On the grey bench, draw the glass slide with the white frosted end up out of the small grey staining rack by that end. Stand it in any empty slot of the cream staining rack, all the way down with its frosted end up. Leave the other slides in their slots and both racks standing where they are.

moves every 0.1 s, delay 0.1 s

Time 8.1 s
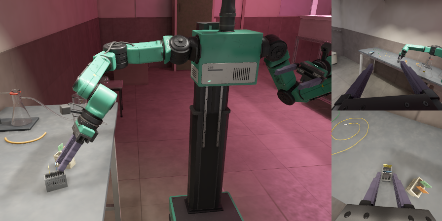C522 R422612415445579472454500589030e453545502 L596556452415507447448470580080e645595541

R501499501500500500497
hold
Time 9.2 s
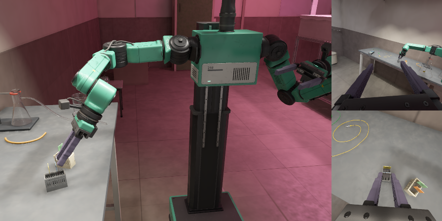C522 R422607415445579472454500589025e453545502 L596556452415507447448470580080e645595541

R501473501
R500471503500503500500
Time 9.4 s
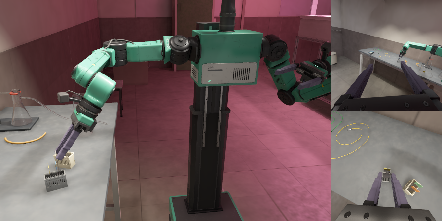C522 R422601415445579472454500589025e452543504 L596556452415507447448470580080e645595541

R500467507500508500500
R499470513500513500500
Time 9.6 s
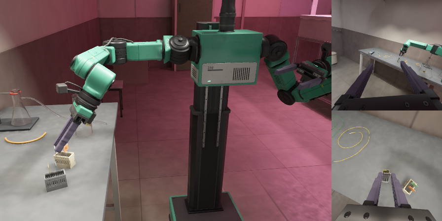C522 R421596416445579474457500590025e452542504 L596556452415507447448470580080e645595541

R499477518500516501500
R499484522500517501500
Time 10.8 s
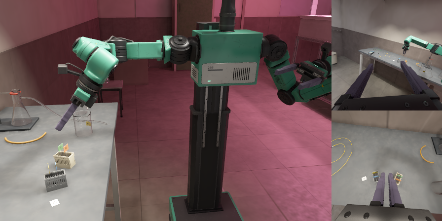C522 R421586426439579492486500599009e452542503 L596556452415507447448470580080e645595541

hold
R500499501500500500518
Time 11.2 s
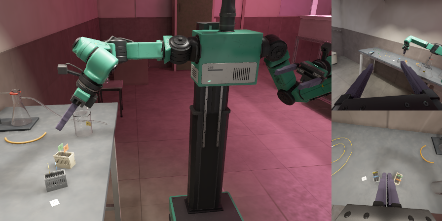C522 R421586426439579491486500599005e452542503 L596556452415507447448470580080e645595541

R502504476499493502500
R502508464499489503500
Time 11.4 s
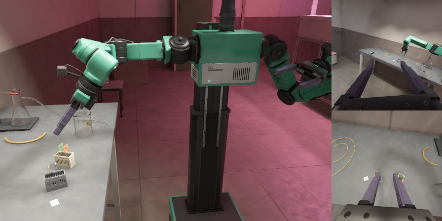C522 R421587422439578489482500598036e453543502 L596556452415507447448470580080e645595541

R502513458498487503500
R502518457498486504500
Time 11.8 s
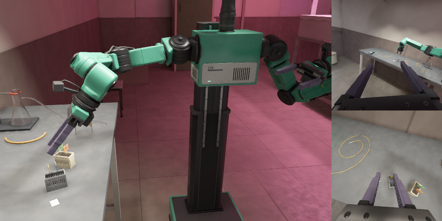C522 R421594404439575476464500593036e457549492 L596556452415507447448470580080e645595541

R502539478497485504500
R502542486497485504500
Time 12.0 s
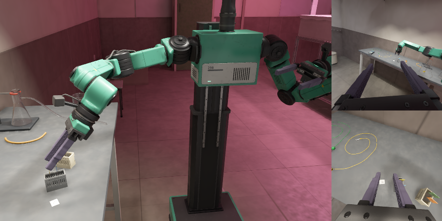C522 R422604397440573467452500587036e459553489 L596556452415507447448470580080e645595541

R501541493498489503500
R501537497499494501500
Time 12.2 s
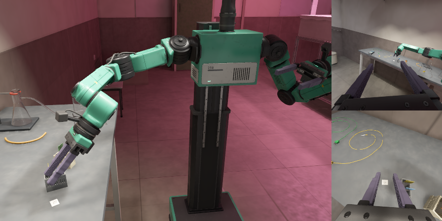C522 R422611395441571462445500584036e459554489 L596556452415507447448470580080e645595541

R501527500499497500500
R501517501
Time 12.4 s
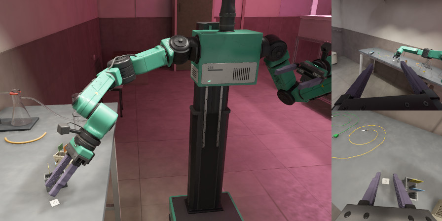C522 R422620394442571459442500582036e460558489 L596556452415507447448470580080e645595541

R501508501
R501503502
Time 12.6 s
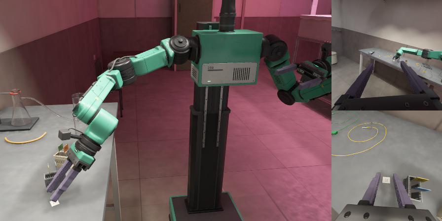C522 R422622394442571459442500582036e460558488 L596556452415507447448470580080e645595541

hold
hold
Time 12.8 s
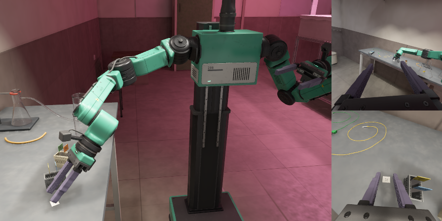C522 R422623394442571459442500582036e461558488 L596556452415507447448470580080e645595541

R501502501500500500497
R500506500
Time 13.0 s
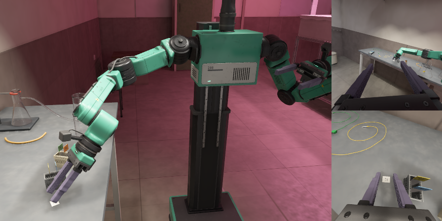C522 R422623394443571459442500581036e460558488 L596556452415507447448470580080e645595541

R500508500
R500507501
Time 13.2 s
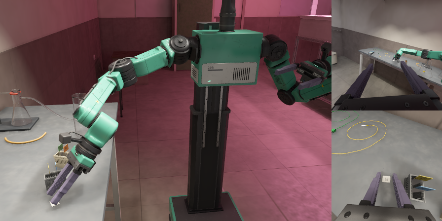C522 R422625394443571459442500581033e461559488 L596556452415507447448470580080e645595541

R500505501
R500503501
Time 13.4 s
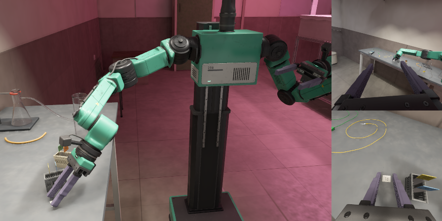C522 R422627394442571459442500582033e461560487 L596556452415507447448470580080e645595541

R501501501
R501500501500500501497
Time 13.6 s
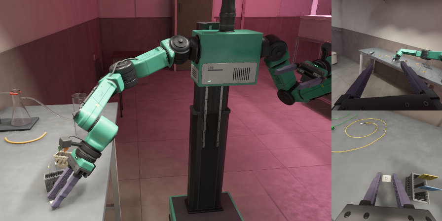C522 R422627394442571459442500581033e462560487 L596556452415507447448470580080e645595541

hold
hold
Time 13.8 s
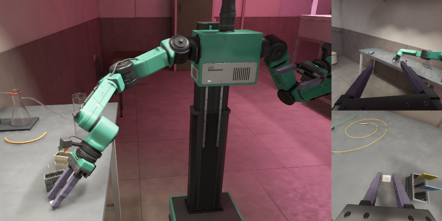C522 R422627394442570459442500582033e462560487 L597556452415507447448470580080e645595541

hold
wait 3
R500501502500500499497
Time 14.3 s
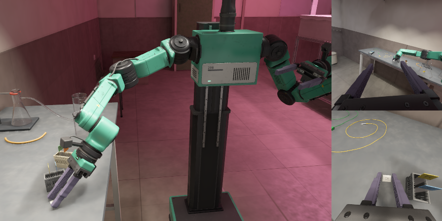C522 R422627394442570459442500582030e462560487 L597556452415507447448470580080e644595541

hold
hold
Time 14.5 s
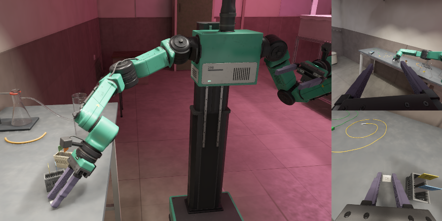C522 R422627394442570459442500582028e462560487 L597556452415507447448470580080e645595541

R501501501500499500497
hold
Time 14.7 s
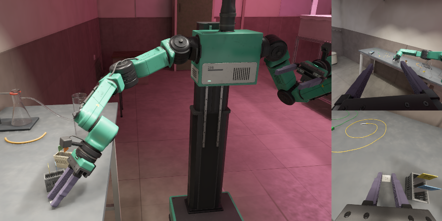C522 R422627394442570458442500581025e462560487 L597556452415507447448470580080e645595541

R500501500501500500497
hold
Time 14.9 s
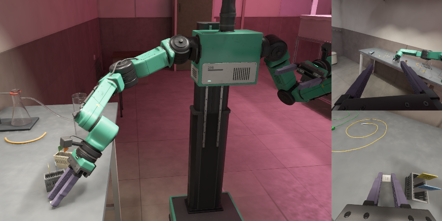C522 R422627394442570458441500581025e462560487 L597556452415507447448470580080e645595541

hold
hold
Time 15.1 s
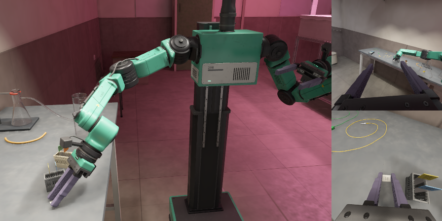C522 R422627394442570459442500581024e462560487 L597556452415507447448470580080e645595541

R500501502
hold
hold
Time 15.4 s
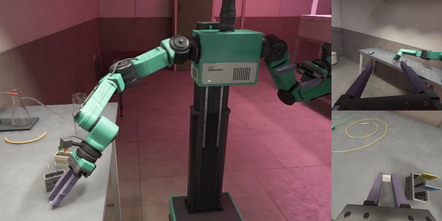C522 R422627394442570458442500581024e462560487 L597556452415507447448470580080e645595541

hold
R500498501
R500494501
R500488501
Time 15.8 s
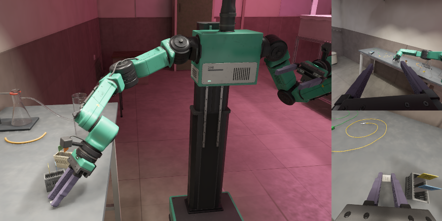C522 R422627394442570459442500581024e462560487 L597556452415507447448470580080e645595541

R501485501
R500484501
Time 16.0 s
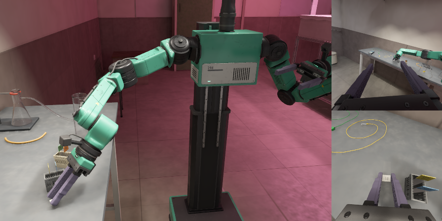C522 R422625394442571459442500581024e461559488 L596556452415507447448470580080e645595541

R501486501
R501489501
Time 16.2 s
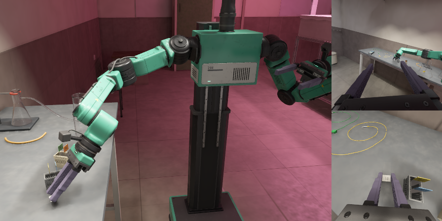C522 R422622394442571459442500581024e460558488 L596556452415507447448470580080e645595541

R500493501
R500496501
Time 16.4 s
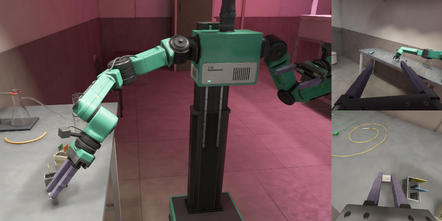C522 R422620394442571459442500581024e460557489 L596556452415507447448470580080e645595541

hold
hold
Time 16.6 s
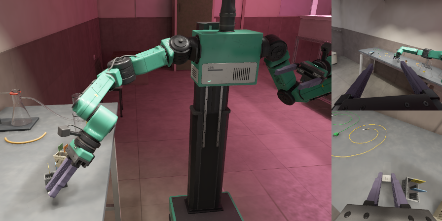C522 R422619394442571459442500581024e460557489 L596556452415507447448470580080e645595541

hold
R501496501501498500500
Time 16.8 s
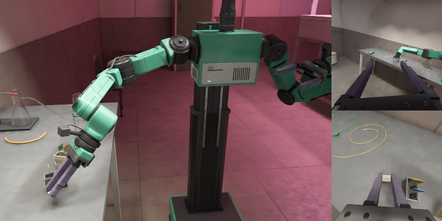C522 R422619394442571459442500581024e460557489 L596556452415507447448470580080e645595541

R501493501504495501500
R501488501508491502500
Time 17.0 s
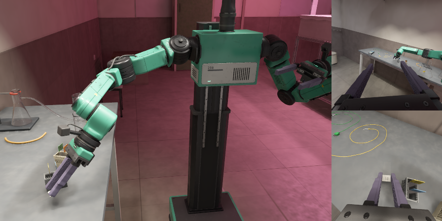C522 R422618394443571459440498580024e460557489 L596556452415507447448470580080e645595541

R501484502511489502500
R501483502512487502500
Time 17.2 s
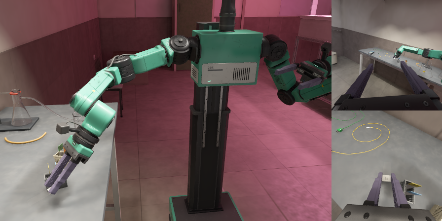C522 R422616394445573460434492575024e459556489 L596556452415507447448470580080e645595541

R501482502512486502500
R502482503513486503500
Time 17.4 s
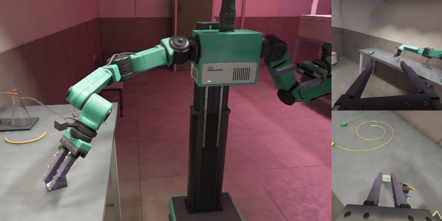C522 R422612394448576461427484567024e459555489 L596556452415507447448470580080e645595541

R502482503513486503500
R502483503513486502500
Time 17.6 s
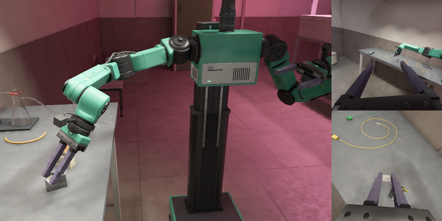C522 R422608395450579463421476556024e459553489 L596556452415507447448470580080e645595541

R501482504512486502500
R501482505512486503500
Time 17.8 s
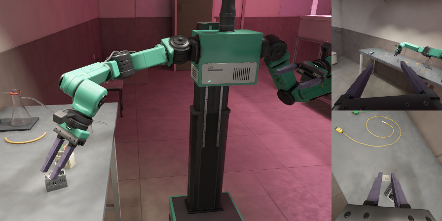C522 R422604395453582466415469542024e459552488 L596556452415507447448470580080e644595541

R501482506513487503500
R501483507513487503500
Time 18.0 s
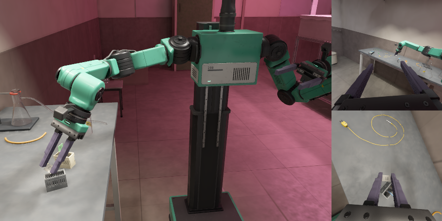C522 R422601396455583469412465533024e459551487 L596556452415507447448470580080e644595541

R501483508513486503500
R501484510513486503500
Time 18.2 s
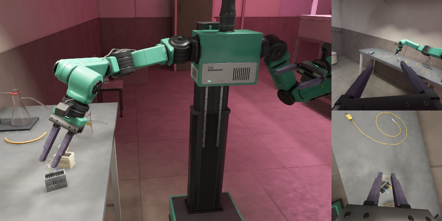C522 R422597398456585472411460520024e460550486 L596556452415507447448470580080e644595541

R501485512513486503500
R501486515513486503500
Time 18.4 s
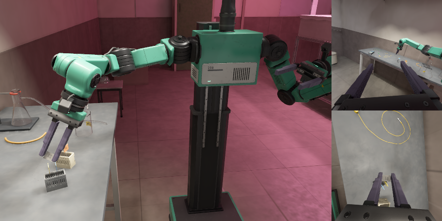C522 R423593400457587477410456502024e460548485 L596556452415507447448470580080e644595541

R501487516513487502500
R500490517513487502500
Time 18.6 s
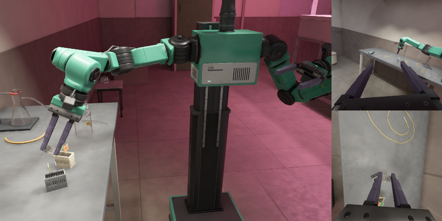C522 R423591403457588480411455492024e460548486 L596556452415507447448470580080e644595541

R500491518513486503500
R500493519513486503500
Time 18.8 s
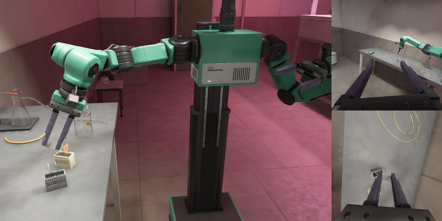C522 R422589406458589484413455478024e460547486 L596556452415507447448470580080e644595541

R500494519512487502500
R500495520512487502500
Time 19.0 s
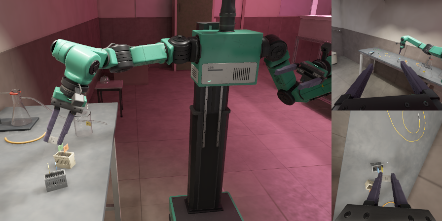C522 R422588410457590488418456465024e459546488 L596556452415507447448470580080e644595541

R501496520513486503500
R500497521513486503500
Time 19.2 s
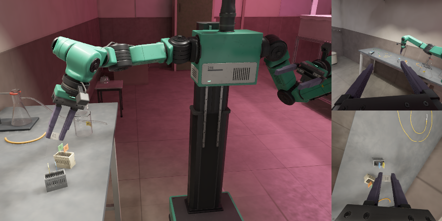C522 R422587414456590492423458453024e458545490 L596556452415507447448470580080e645595541

R500497520513487502500
R500498520513487502500
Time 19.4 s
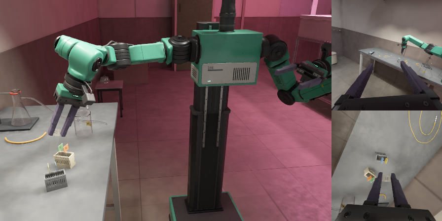C522 R422587419455589496429461441024e456545492 L596556452415507447448470580080e645595541

R500499520513487502500
R500500521513486503500
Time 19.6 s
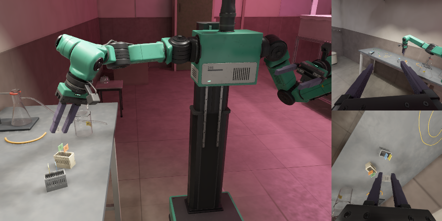C522 R422587423454589500437467430024e456544494 L596556452415507447448470580080e645595541

R499500521513486503500
R500501520513487502500
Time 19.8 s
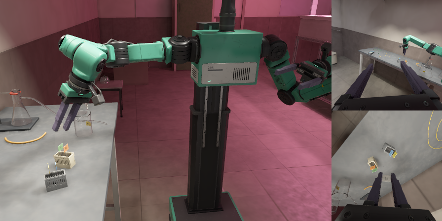C522 R422587427451587503446472421024e455544496 L596556452415507447448470580080e645595541

R500502519513487502500
R500503519513486502500
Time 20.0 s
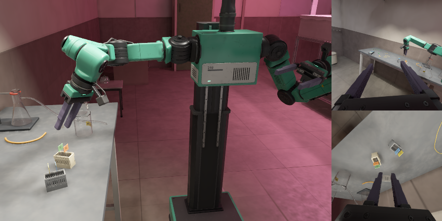C522 R421588431449586507454480413024e454543499 L596556452415507447448470580080e645595541

R499503519513487502500
R499504516512488502500
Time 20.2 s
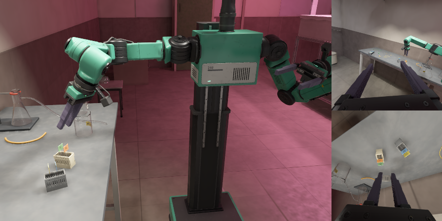C522 R421588435447584509465488407024e453542501 L596556452415507447448470580080e645595541

R500505514510490502500
R501506511506494501500
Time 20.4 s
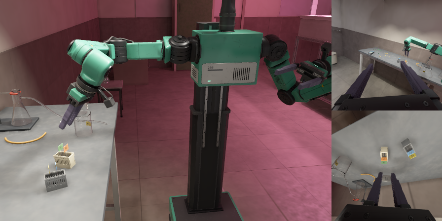C522 R421590438444582512473496404024e452542503 L596556452415507447448470580080e645595541

R501506508503497501500
R500504504501499500500
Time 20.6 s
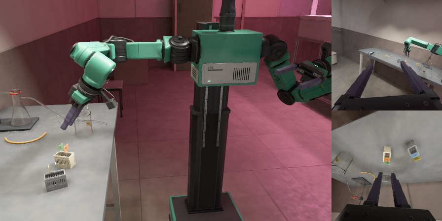C522 R421591440443581513477499403024e452541505 L596556452415507447448470580080e645595541

hold
R501499501
